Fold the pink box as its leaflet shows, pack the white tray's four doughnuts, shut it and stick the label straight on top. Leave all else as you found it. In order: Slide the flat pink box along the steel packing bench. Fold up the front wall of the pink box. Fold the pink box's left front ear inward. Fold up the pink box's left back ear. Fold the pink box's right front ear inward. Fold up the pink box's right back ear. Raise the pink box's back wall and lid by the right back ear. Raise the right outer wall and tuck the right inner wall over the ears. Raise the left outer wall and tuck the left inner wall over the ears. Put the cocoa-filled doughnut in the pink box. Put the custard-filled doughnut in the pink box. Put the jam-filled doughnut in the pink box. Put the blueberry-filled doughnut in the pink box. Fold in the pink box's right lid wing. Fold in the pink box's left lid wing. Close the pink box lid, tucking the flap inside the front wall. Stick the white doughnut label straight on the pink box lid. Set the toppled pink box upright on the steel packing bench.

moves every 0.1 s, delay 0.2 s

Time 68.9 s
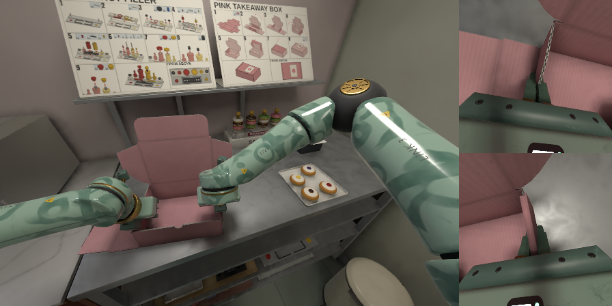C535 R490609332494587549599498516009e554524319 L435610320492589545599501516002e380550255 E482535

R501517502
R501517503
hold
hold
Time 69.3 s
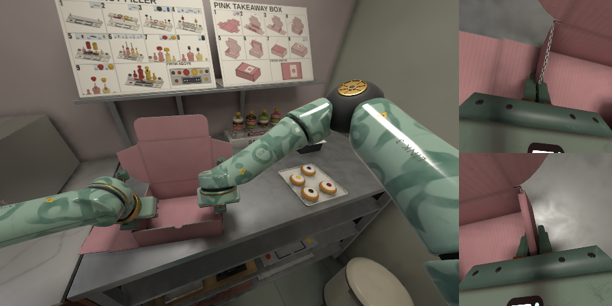C535 R490611332495588547599497516013e553525319 L435610321492589545599501516002e380550255 E482535

hold
hold
R500516504
hold
hold
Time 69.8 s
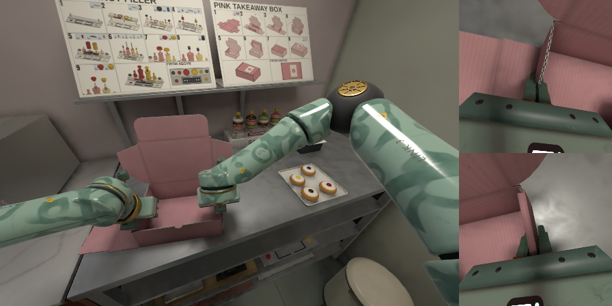C535 R490611331495589546599497516013e553525319 L435610321492589545599501516002e380550255 E482535

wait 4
R500517504
hold
hold
R501507504
R502500504
R502499504
R501501504505501499493
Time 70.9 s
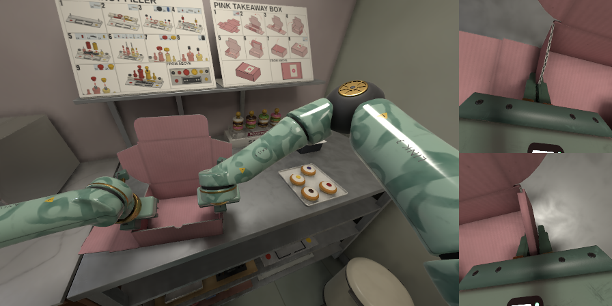C535 R490610331496589546599496516013e553524319 L435610320492589545599501516002e380550254 E482535

R501502503
hold
hold
hold
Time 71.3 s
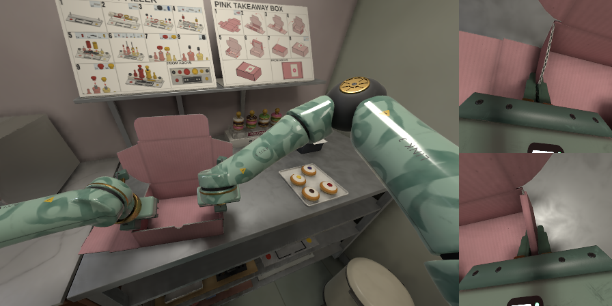C535 R490609331495588548599497516010e554524318 L435610320492589545599501516002e380550254 E482535

R503506503
R503509503503502497500
R503512503
R503515503
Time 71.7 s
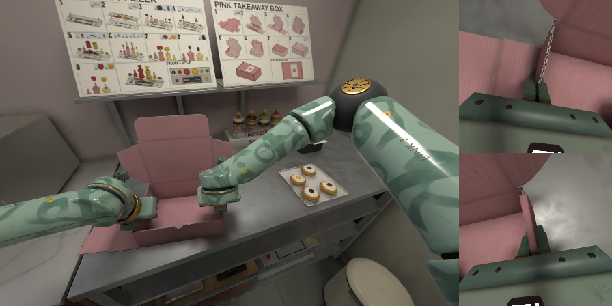C535 R490610331494588548599498516009e554524319 L435610320492589545599501516002e380550255 E482535

R504517503
R504519503
hold
hold
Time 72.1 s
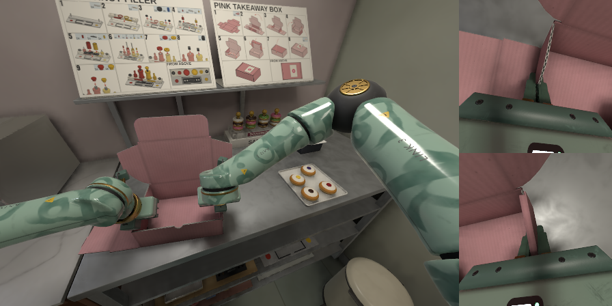C535 R490610332494587548599498516009e554525319 L435610321492589545599501516002e380550255 E482535

R503513503 L500504500499500500510
R502507502 L499500500500500500508
R502506502 L498492503505500501500
L499485506510501501500
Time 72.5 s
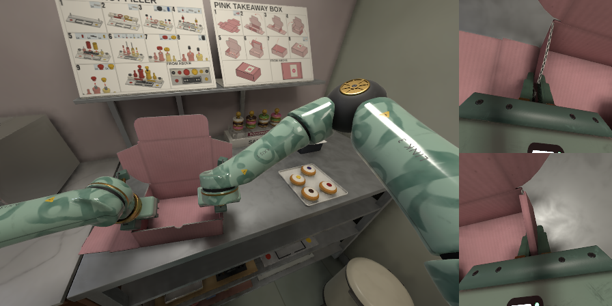C535 R490609331494587548599498516009e554524318 L435609320492588546599501516010e380549254 E482535

L500489504508501501500
hold
hold
hold
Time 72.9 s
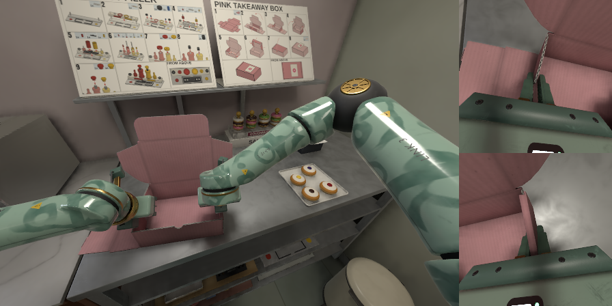C535 R490610331494587548599498516009e554524318 L435605321491584554599500515010e379549253 E482535

L500501500500500500497
hold
L500501500499500500497
hold
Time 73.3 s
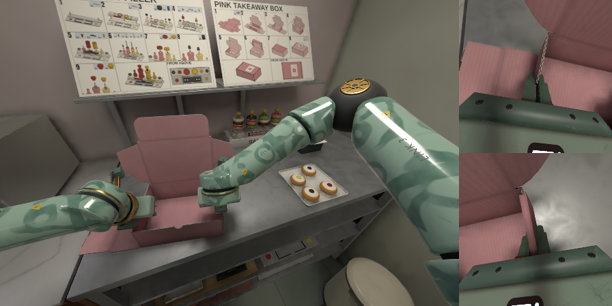C535 R490610331494587548599498516009e554524318 L435606321491584554599500515005e379549253 E482535

R502504502502502496504
R502501502
R501500502 L500503500
R500500502 L500507499499500499504
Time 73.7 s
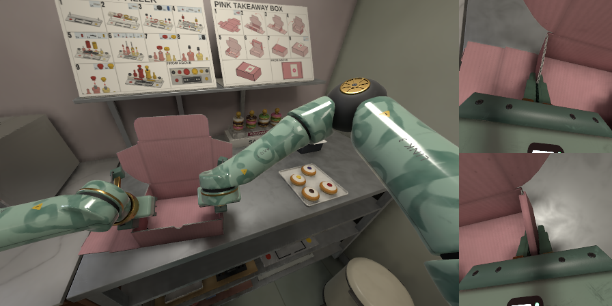C535 R490609331496587548599496515013e553523318 L435606321491584554599501515002e379549253 E482535

L500511499
L500515498498500499500
L499517498e502505501
hold
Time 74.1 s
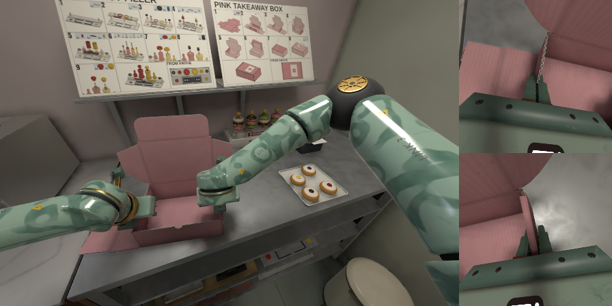C535 R490609332497587549599495515013e552523318 L435606322491584554599500515002e379550253 E482535

hold
hold
hold
hold
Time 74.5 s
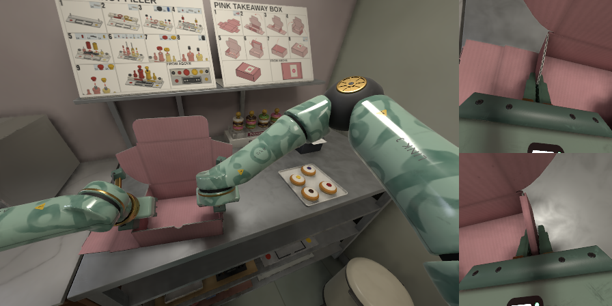C535 R490609332497587550599495515013e552523318 L435607321491584553599500515002e379549253 E482535

R500502501501500500493
hold
hold
hold
